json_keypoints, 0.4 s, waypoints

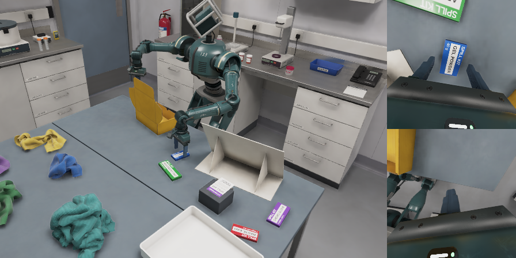R 399 -290 161, -1 -1 -100, 59 -81 0, 0. L 541 374 41, 1 0 -100, -9 -100 0, 78. Base. Camera 1399 1440 1028, -56 -64 -53, -76 64 4
{"right": {"points": [400.3, -289.7, 280.6, 393.2, -282.3, 160.6, 405.0, -298.5, 160.6]}, "left": {"points": [540.5, 374.3, 161.2, 536.9, 325.6, 41.2, 545.3, 423.2, 41.3]}, "base": [0.0, 0.0, 0.000]}

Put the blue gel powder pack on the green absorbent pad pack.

{"right": {"points": [400.2, -289.9, 280.4, 393.1, -282.4, 160.5, 404.9, -298.6, 160.4]}, "left": {"points": [539.6, 373.2, 135.4, 536.3, 327.8, 15.2, 544.7, 419.3, 15.6]}, "base": [-0.2, 0.1, 0.000]}
